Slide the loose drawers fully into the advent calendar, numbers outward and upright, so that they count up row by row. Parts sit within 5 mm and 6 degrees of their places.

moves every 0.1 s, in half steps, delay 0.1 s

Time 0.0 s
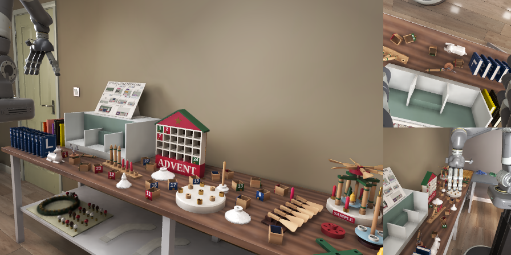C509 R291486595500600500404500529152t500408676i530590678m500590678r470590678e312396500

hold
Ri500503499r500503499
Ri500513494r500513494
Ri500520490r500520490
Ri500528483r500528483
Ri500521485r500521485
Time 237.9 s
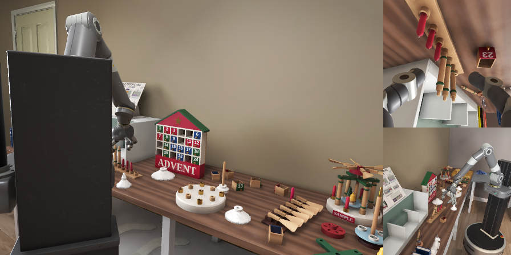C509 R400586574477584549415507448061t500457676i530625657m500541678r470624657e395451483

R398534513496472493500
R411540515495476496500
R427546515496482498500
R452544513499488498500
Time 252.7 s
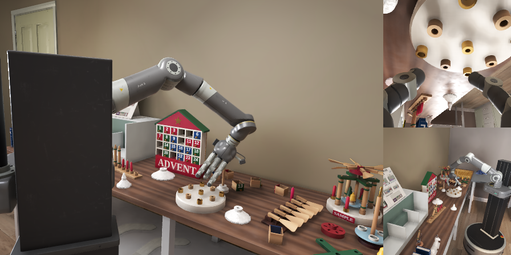C509 R526593517450586511477499403061t500456676i530623659m500541678r470623659e476487486

hold
hold
R500500500500500500500
R504500495500496500500
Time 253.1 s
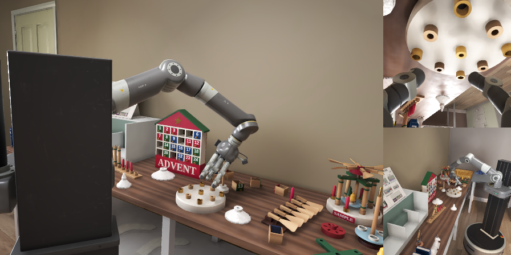C509 R526593517450586510478499402061t500456676i530623659m500541678r470623659e476487487

R510498482500488500500
R522498470500480500500
R532500461499472498500
R538500455499466498500
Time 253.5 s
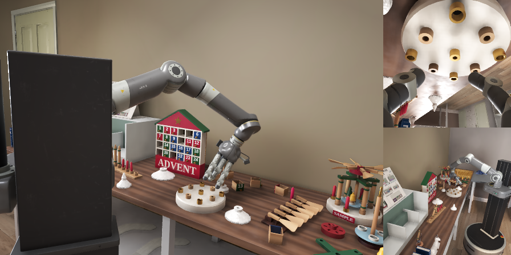C509 R531593511450586503492499400061t500456676i530623659m500541678r470623659e479491485

R539498453499464498500
R541498452497464499500
R542500453496464498500
R543500455498464497500
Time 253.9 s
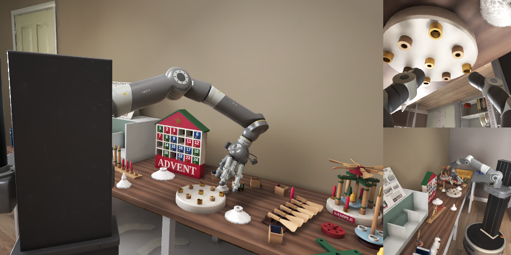C509 R540593500452587488520497402061t500456676i530623659m500541678r470623659e485497483

R539500457499462498500
R541498456499464498500
R541500456499464498500
R542498458498464497500
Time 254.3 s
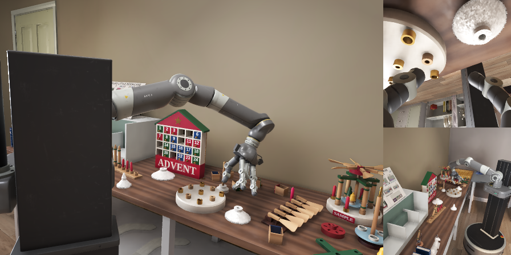C509 R549593490458587474547497412061t500456676i530623659m500541678r470623659e488502481

R542500458498464497500
R542500458499464498500
R542498458499462498500
R540498459498462497500
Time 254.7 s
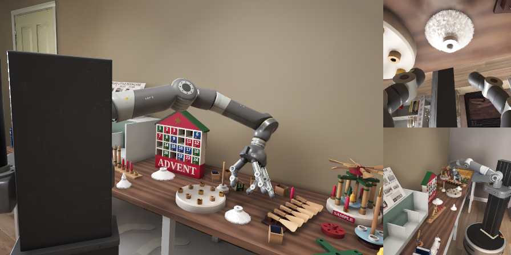C509 R559593480468587463570496428061t500456676i530623659m500541678r470623659e489505480

R541500460498464497500
R541502460498464497500
R544502457498464497500
R542502458498464497500
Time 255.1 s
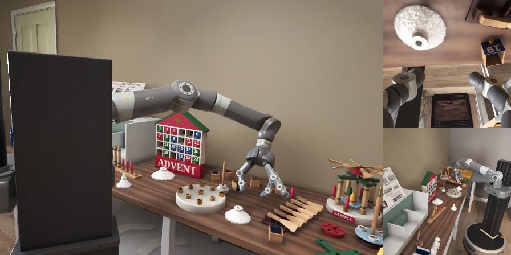C509 R569593471481587455587494450061t500456676i530623659m500541678r470623659e489506481

R541506456498462497500
R541510456499464498500
R538516455501466497500
R532526457500472496500
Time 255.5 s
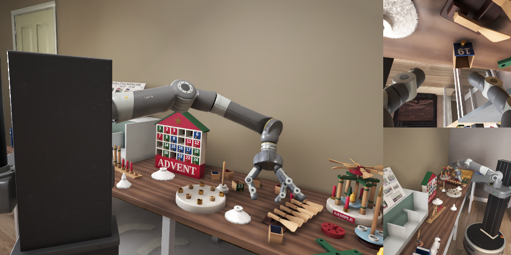C509 R578596461494587451597493476061t500456676i530623659m500541678r470623659e489506481

R520534467498482497500
R510536478499490498500
R503522489
hold
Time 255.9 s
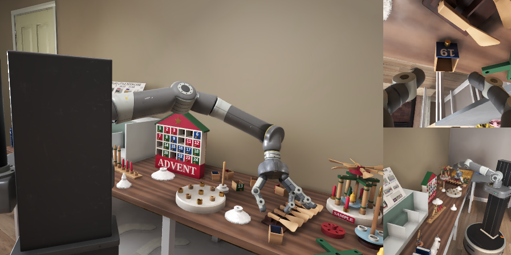C509 R581602455499587450599492485061t500456676i530623659m500541678r470623659e489508481

hold
hold
hold
hold
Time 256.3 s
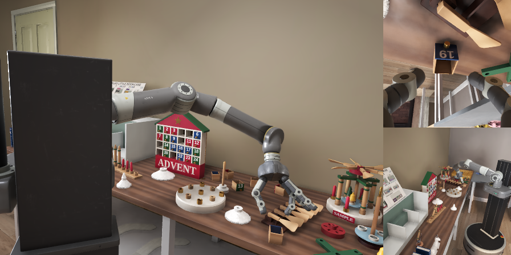C509 R581602455500587450598491485061t500456676i530623659m500541678r470623659e489508482

R499500498
hold
R499498498
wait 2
R499522491
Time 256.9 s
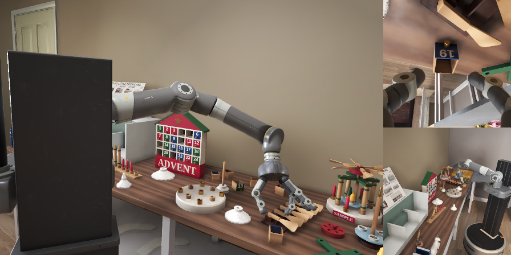C509 R581602455500587451598491485061t500456676i530623659m500541678r470623659e489507482

R501544483t500501500i500502498m500499500r500502498
R502552480t500505499i500501499m500494499r500501499
R500548481t500504500i500502498m500496500r500502498
R499542484t500506499i500502498m500492499r500502498
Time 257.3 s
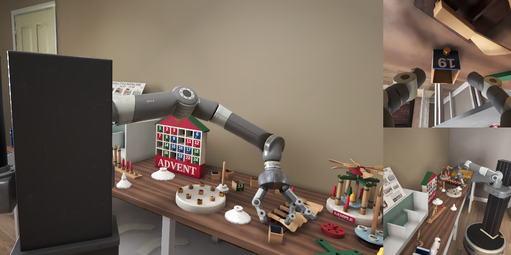C509 R581612451500587450598492485054t500459676i530622660m500537678r470622660e490513481

R499532487t500512497i500499501m500483496r500499501
R500516493t500501500i500504496m500501500r500504496
Ri500504496r500504496
Rt500495501m500509502
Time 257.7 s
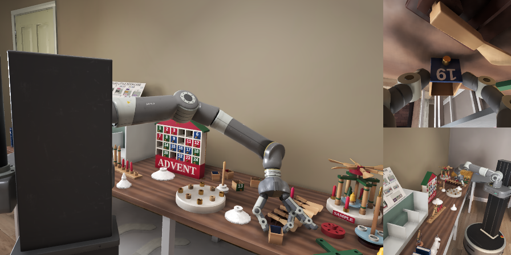C509 R581616450500587450598492485049t500463676i530621660m500535678r470621660e491515480

Rt500503501i500503497m500497501r500503497
Rt500512500m500489500
Rm500488500
R500500500m500493500
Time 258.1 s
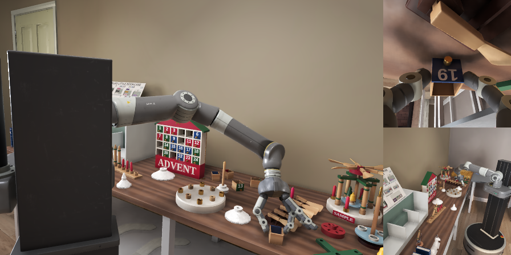C509 R581616450500587450598491485040t500468677i530621661m500531679r470621660e491515480

Rt500509497i500502498m500482494r500502498
Rt500520492i500499501m500465485r500499501
Rt500529487i500495504m500454476r500495504
Ri500493505m500456479r500493505
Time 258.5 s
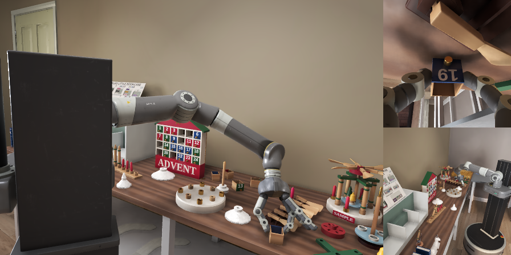C509 R581616450500587450598491485037t500469676i530617664m500529677r470617664e491516480

Rt500531487i500492506m500455478r500492506
Ri500492505r500492505
Rt500530488i500492505r500492505
R498494501
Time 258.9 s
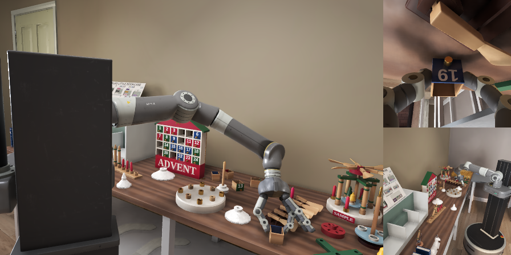C509 R581616450500587450598492485037t500469676i530607671m500529677r470607670e491516480

R497472502502502499500i500493504r500493504
R493448507502506499500i500494503r500493504
R479432520500514500500
R463432532500524500500i500496502r500496502
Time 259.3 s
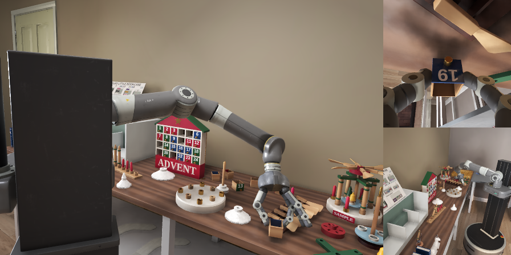C509 R579607451498587451597491479037t500469676i530600674m500529677r470600674e489509482

R455444542500532500500i500496502
R450458545501536502500
R449470548501536502500i500497501r500498501
R448476549501538502500
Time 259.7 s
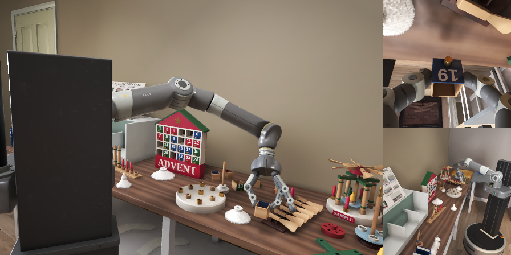C509 R567596462485588455588491453037t500469676i530596676m500529677r470598675e485502484

R447482547501538502500e493480500
R448486546501538502500
R448488546500536500500
R448490549502536499500
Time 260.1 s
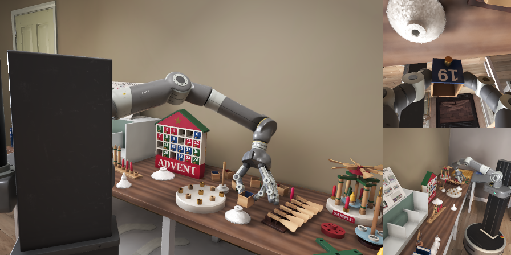C509 R555593473474588461571490430037t500469676i530596676m500529677r470597676e482498486

R445492548503538501500
R446492545501538502500
R447492547501536502500
R444494551502536499500
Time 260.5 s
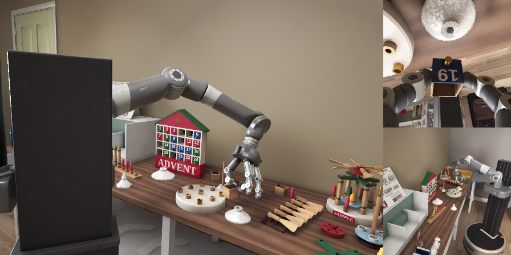C509 R543591483464589471549491413037t500469676i530596676m500529677r470597676e478493488

R443494549502536499500
R442494547500536500500
R445494548500536500500
R444496551502536499500
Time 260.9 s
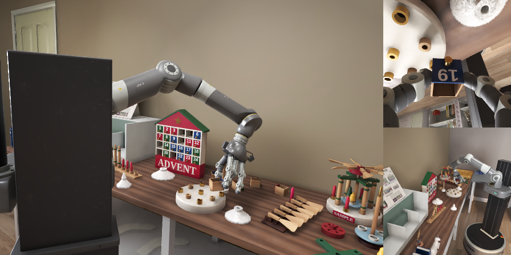C509 R532590493459589480527491404037t500469676i530596676m500529677r470597676e472487490

R442496550502536499500
R441496548500536500500
R442498550501536502500
R443498552502536499500
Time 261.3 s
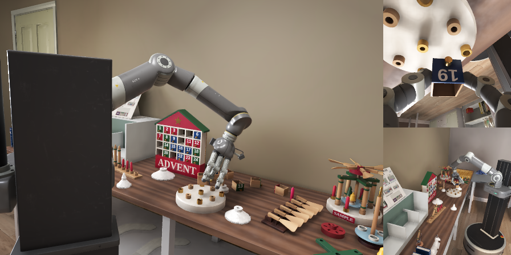C509 R517590506456590494495491400037t500469676i530596676m500529677r470597676e464480493

R440500551500534500500
R441500548500534500500
R451500542500528500500
R462500533500522500500
